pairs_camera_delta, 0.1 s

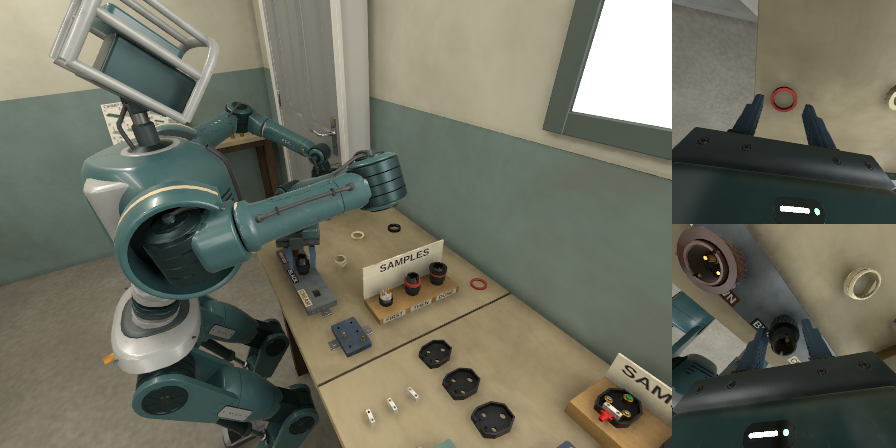R -92 108 882, 7 85 52, 100 -7 -3, 48. L -37 -51 1160, 8 85 53, 38 46 -80, 54. Base. Camera 598, -8 -85 -53

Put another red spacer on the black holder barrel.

R: position x=+0 y=+0 z=+0 rotation rx=+0.0 ry=+0.1 rz=+0.0 grip=-14 | L: position x=+0 y=+0 z=+0 | base forward=+0 left=+0 turn_left=+0.0
